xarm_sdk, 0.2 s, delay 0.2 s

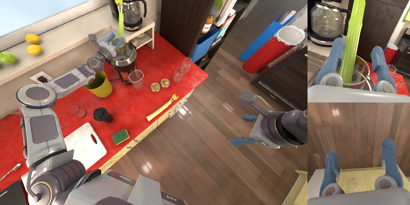R 337 -218 432, 8 4 -100, 95 -31 7, 72. L 629 361 367, 96 -22 15, -22 -98 0, 44. Base. Camera 213 18 759, 34 12 -93, 33 -94 0
right.set_servo_cartesian([336.7, -217.5, 431.5, 176.2, -3.9, 72.1])
right.set_gripper_position(850)
left.set_servo_cartesian([629.1, 361.4, 366.5, -0.9, -81.3, 168.1])
left.set_gripper_position(522)
base.move(0.0, 0.0, 0.0)

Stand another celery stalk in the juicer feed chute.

left.set_servo_cartesian([565.3, 300.0, 376.6, -180.8, -81.8, -16.0])
base.move(-0.1, 0.0, 0.0)
